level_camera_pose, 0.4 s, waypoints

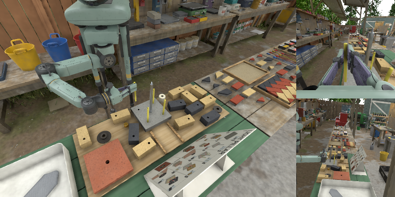R -80 497 594, 81 0 59, 59 0 -81, 9. Base. Camera 715, 1 70 71, 100 -1 0
R480624398581500559559500419009 B500500500

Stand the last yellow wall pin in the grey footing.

R482627395580500559559500420000
